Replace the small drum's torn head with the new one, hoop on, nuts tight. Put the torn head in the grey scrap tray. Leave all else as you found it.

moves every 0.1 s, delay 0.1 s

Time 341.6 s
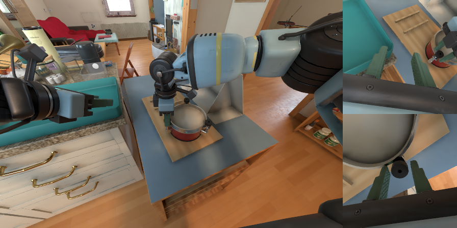C544 R493588331501600500505500400037e563516303 L447552322526557578595500469043e365521241 E492544

hold
R500500500500475500500
R500500500500451500500
R500500500500444500500
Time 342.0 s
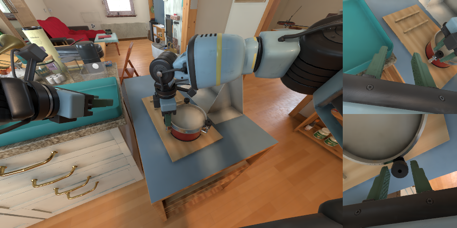C544 R493588331500600500531500405037e563517304 L447552322526557578595500469043e365521241 E492544

R500500500500443500500
R500501500500442500500e502507502
R500500500500443500500
R500500500500443500500
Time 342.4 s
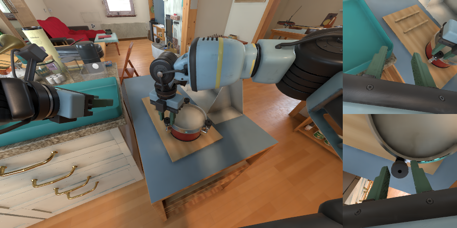C544 R492588331500600500593500463037e565521305 L447552322526557578595500469043e365521241 E492544

R500501500500443500500
R500500500501443500500
R500500500501443500500e501504501
R500500500500443500500
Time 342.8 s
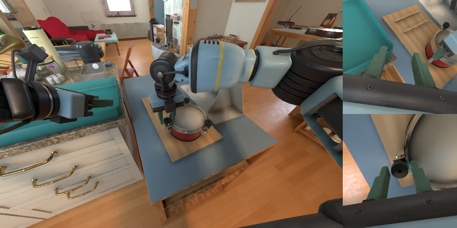C544 R492588331500600501588500547037e566525306 L447553322526557578595500469043e365521241 E492544

R500500500500443500500
R500500500500443500500
R500500500500443500500
R500500501500443500500e501502500
